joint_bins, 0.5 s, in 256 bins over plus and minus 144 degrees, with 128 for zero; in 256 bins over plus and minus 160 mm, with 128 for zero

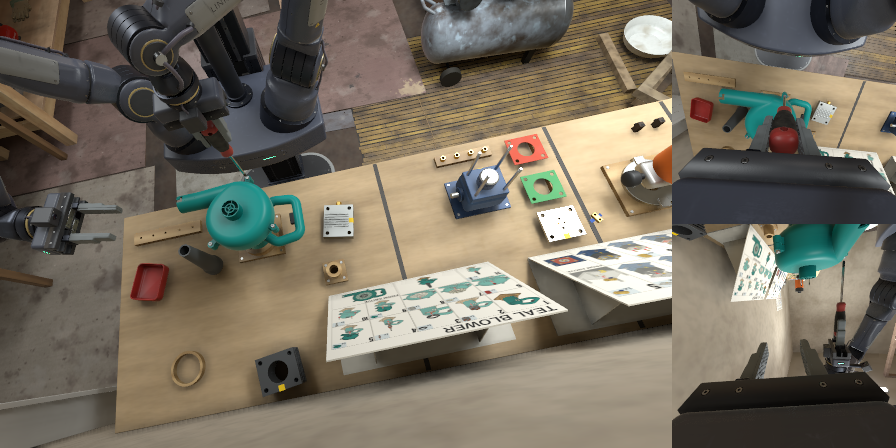R joints 52 22 27 105 54 83 -129, 405 -196 336, 18 98 -7, -98 18 -1, 45. L joints -23 14 32 101 -19 85 62, 277 27 351, 0 0 -100, -5 100 0, 32. Torso joints 526. Base. Camera 714 242 888, -36 -3 -93, 19 98 -10

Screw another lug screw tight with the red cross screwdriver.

128 128 128 128 128 128 128 105 123 128 121 128 129 128 182 51 128 128 128 128
